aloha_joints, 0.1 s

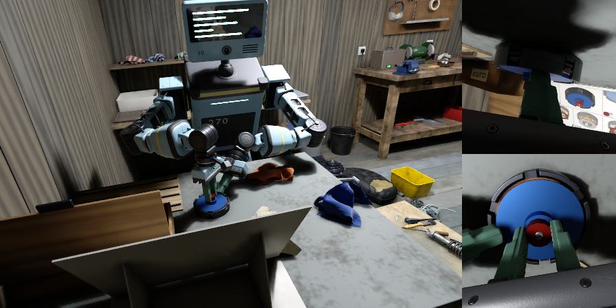R joints 108 29 -73 85 -102 99 1, 578 -163 54, 1 1 -100, 79 -61 0, 27. L joints 96 14 -84 104 -156 56 -125, 536 -123 40, 59 -59 -55, 70 71 -1, 0. Torso joints 360. Base. Camera 1360 -221 558, -90 16 -42, 20 98 -7
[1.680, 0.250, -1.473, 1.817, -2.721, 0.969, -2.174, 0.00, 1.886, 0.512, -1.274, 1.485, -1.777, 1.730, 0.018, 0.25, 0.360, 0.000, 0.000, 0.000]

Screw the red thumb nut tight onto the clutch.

[1.675, 0.244, -1.486, 1.797, -2.705, 0.969, -2.180, 0.00, 1.886, 0.511, -1.274, 1.479, -1.779, 1.729, 0.014, 0.38, 0.360, 0.000, 0.000, 0.000]
